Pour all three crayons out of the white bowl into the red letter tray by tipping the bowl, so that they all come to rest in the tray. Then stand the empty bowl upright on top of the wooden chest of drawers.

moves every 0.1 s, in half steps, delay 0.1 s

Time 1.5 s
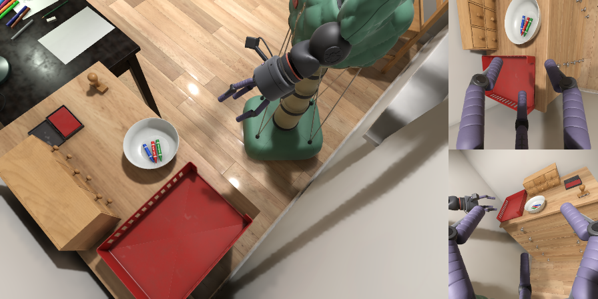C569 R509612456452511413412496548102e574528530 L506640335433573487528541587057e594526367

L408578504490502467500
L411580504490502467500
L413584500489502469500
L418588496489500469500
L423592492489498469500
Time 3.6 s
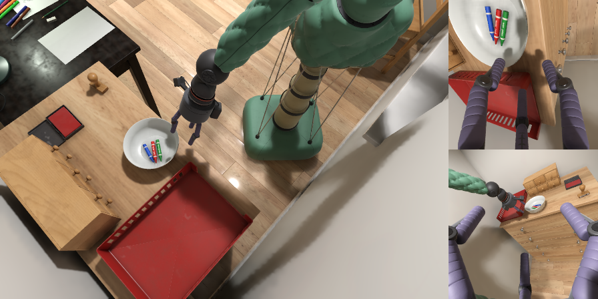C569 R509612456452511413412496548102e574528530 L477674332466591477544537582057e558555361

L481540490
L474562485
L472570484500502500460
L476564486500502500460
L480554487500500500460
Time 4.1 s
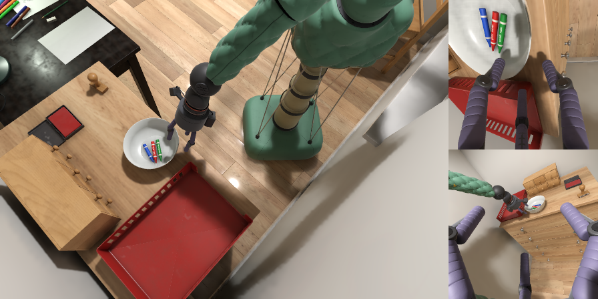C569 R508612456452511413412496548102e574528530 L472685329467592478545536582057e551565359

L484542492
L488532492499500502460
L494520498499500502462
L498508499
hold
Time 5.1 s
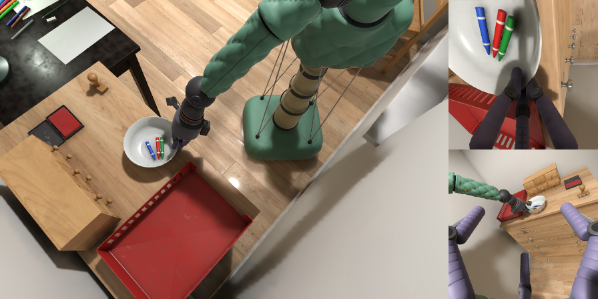C569 R508612455452511413412496548102e574528530 L470690328467591477545537582007e549570358

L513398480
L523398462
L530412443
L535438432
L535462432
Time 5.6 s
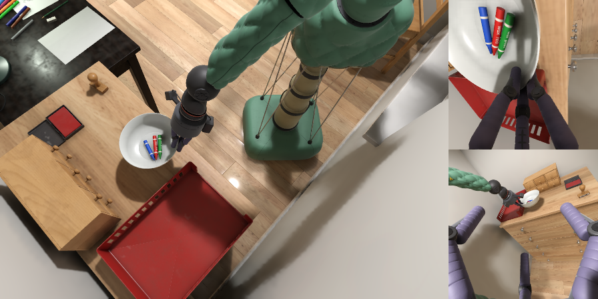C569 R509611456452511413412496548102e574528530 L474672319466591477545537582009e555557355

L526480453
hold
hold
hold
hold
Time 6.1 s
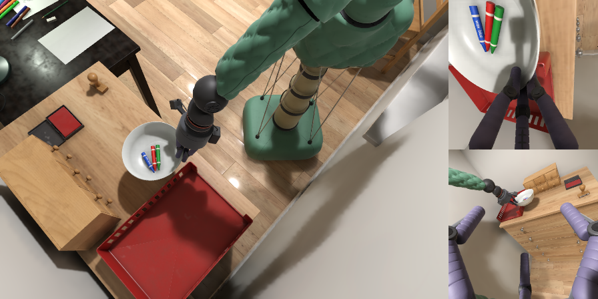C569 R509612456452511413412496548102e574528530 L477670313467591477545537582008e557555352

hold
L519488474
L536480445
L557472413497500498500
L570470395493500493500
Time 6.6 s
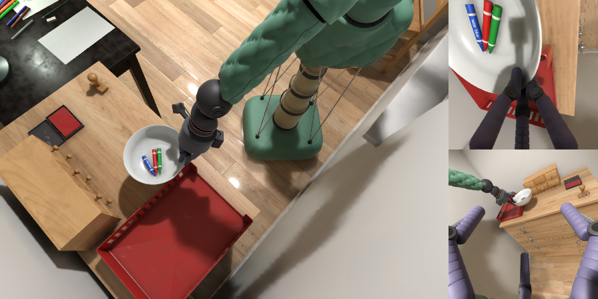C569 R509612456452511413412496548102e574528530 L481668306467591477545537582007e559553349

L577470383486500486500
L580472380478500478500
L576474382471500471500
L571478389467500466500
L565480394464500464500
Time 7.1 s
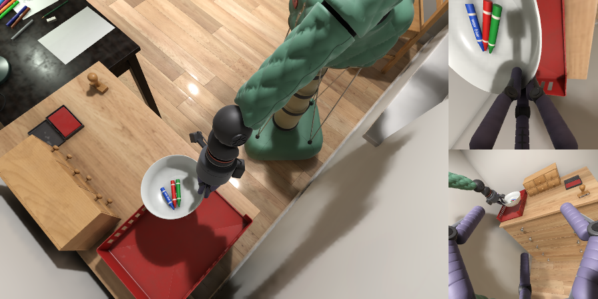C569 R509611455452511413412496548102e574528530 L496664283480591465551540576007e564554344

L558484402464498464500e487544494
L550488411462498463500
L539490423462498463500
L528490437462500463500
L514492449463500466500
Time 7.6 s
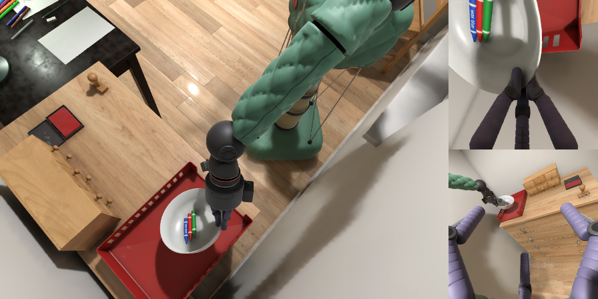C569 R509611455452511413412496548102e574528530 L505663265503582443561543566007e560562343

L503492463463500466500
L494492477464500464500
L483490489462500463500
L477488499462500463500
L473484508462502463500
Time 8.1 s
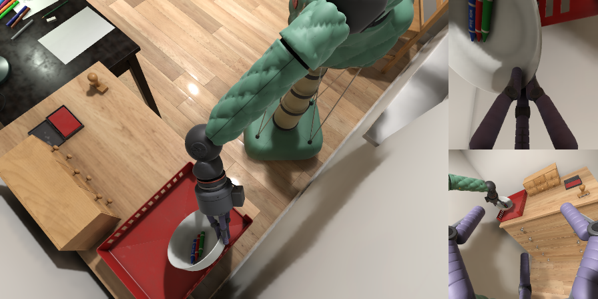C569 R509611455452511413412496548102e574528530 L504662259522563426572541556007e551575345

L468482515464502464500
L468478522464500464500
L470476528464500464500
L471476533464500464500
L473476537464500464500
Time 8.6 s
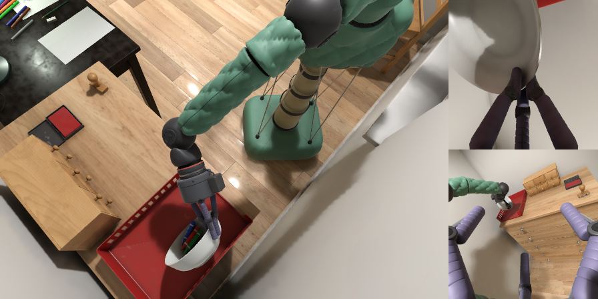C569 R509612456452511413412496548102e574528530 L498659263535536413582533546007e541589351

L478476541464500464500
L483480544465500462500
L487480544465500462500
L490482544466500465500
L495486540469500470500
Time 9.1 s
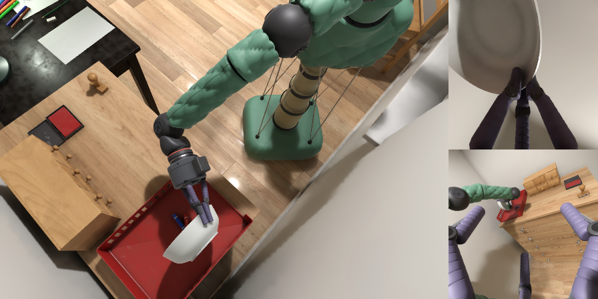C569 R509612455452511413412496548102e574528530 L493656271540505408589521540007e535603357

L500488533475500476500
L501490524484500485500
hold
hold
hold
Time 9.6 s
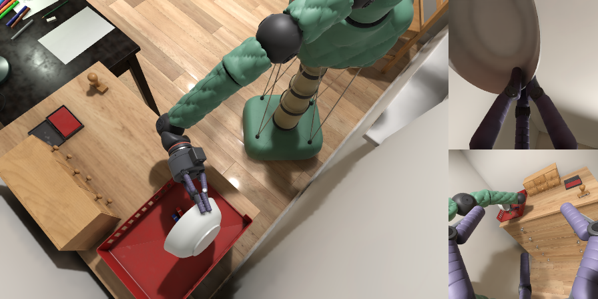C569 R509611455452511413412496548102e574528530 L493655275539490409591516538007e534609359

L503496502
hold
hold
hold
L505494503
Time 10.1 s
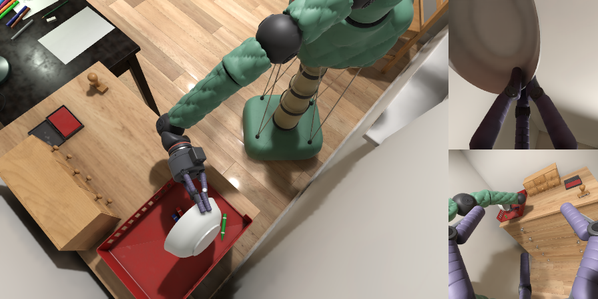C569 R509612455452511413412496548102e574528530 L493655275539490409591516538007e534609359

hold
hold
hold
hold
hold
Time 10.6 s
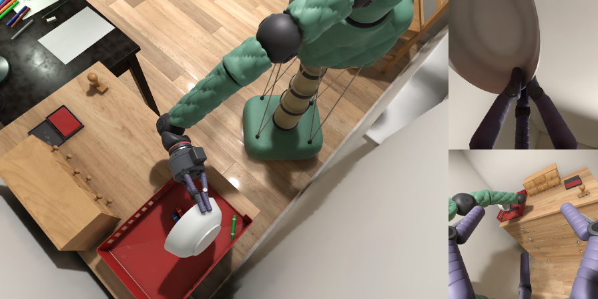C569 R509612455452511413412496548102e574528530 L493655275540490409591516538007e534609359

hold
hold
L512488501507500507500
L520480499513500516500
L529470500522500524500
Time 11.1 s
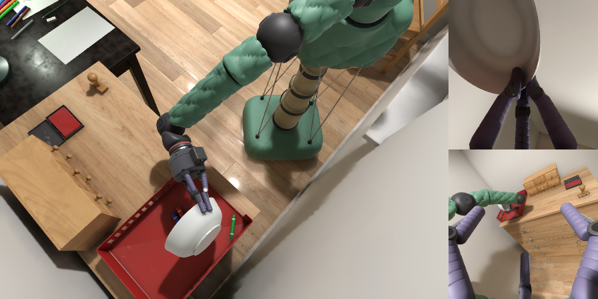C569 R508612455452511413412496548102e574528530 L495654274539496408591518538007e535605358

L531466504528500530500
L526466512532500535500
L517470521533500537500
L507476529533498537500
L500480536533498537500
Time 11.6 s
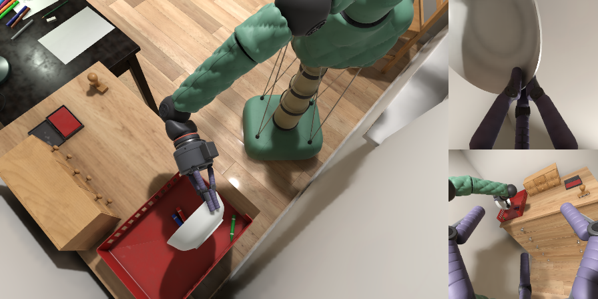C569 R509611456452511413412496548102e574528530 L498649277537522410586529542007e540581356

L493486543533498537500
L486490551535500538500
L480494556535500538500
L475498560533500537500
L470506564533500537500
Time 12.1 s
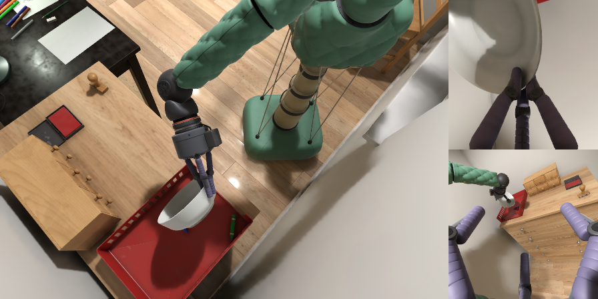C569 R509611455452511413412496548102e574528530 L495648286528551419577539551007e546565358

L466510566533500537500
L464518569534500535500
L462524571534500535500
L461534573533500537500
L460540572533500537500
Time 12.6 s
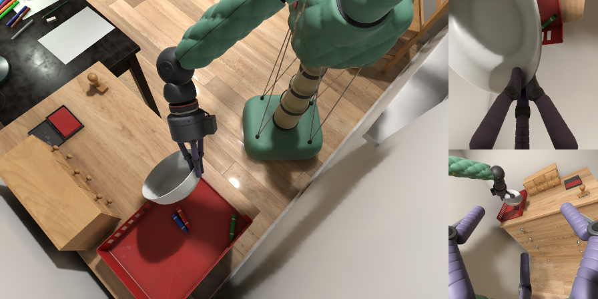C569 R509612455452511413412496548102e574528530 L487653299512574433567543560007e549557361

L460550572535500538500
L460556572535500538500
L460564572535500538500
L461570570533500537500
L462576568533500537500e499528494
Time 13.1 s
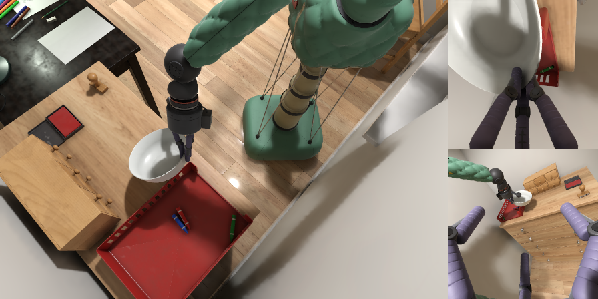C569 R509611456452511413412496548102e574528530 L478665313492588453556543571007e550557361

L463582567533502537500e498536492
L466582559532502535500e498542489
L472580553531502533500e497546486
L477570542526500529500
L483556532521500523500
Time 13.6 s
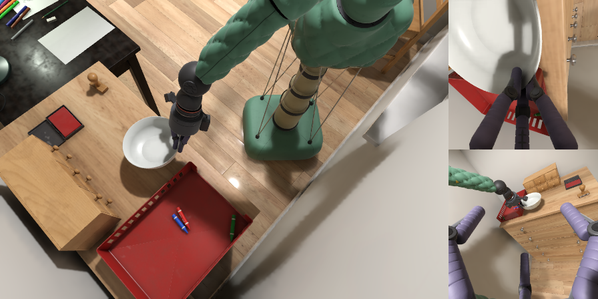C569 R509612456452511413412496548102e574528530 L471682325471592472547539580007e550564359

L492546519
L498538511507500507500
L501530506
L502524504
hold
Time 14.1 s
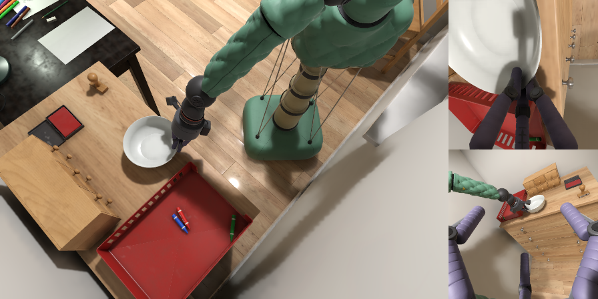C569 R509612455452511413412496548102e574528530 L470691327466591478544536582007e549570357

L502504501
hold
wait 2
L503498502500500500534
hold
hold
